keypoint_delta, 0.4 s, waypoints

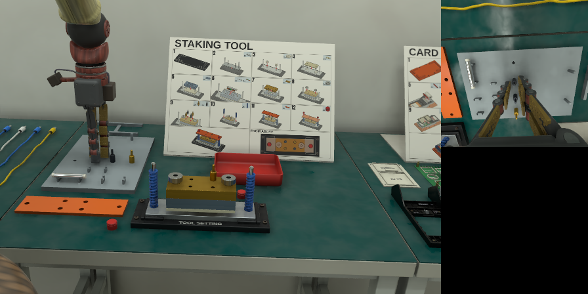R -266 412 919, 0 100 0, 1 0 100, 19. Camera 1246, 2 39 92, 100 -4 0

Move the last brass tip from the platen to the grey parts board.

R508448493
